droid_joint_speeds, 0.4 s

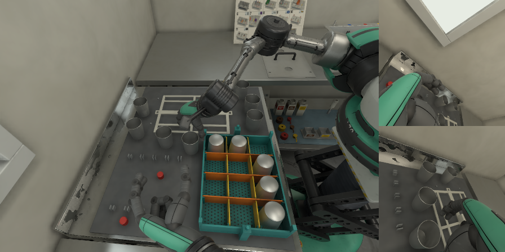R joints 116 12 -98 80 69 -100 107, 596 -22 130, -1 0 -100, 74 -67 0, 79, tips 15 0 125, 23 94 126, 7 94 126, -10 40 66, -22 39 60. L joints 67 68 -40 95 124 -38 57, 623 229 286, 13 -99 -3, -96 -14 26, 75, tips 15 -2 125, 24 -91 125, 7 -92 125, -10 -41 66, -22 -39 59. Torso joints 176. Base. Camera 533 397 624, 11 -66 -74, -99 -9 -7

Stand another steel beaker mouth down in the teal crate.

[-0.03, -0.01, -0.01, -0.08, -0.02, 0.01, 0.02, 0.17, 0.000, 0.000, 0.000, 0.000, 0.000, 0.000, 0.000, 0.000, 0.000, 0.000, 0.000, 0.000, 0.000, 0.000, 0.000, -0.04, 0.01, 0.04, -0.03, 0.07, -0.04, -0.07, 0.22, 0.000, 0.000, 0.000, 0.000, 0.000, 0.000, 0.000, 0.000, 0.000, 0.000, 0.000, 0.000, 0.000, 0.000, 0.000, 0.000, 0.000, 0.000, 0.000]
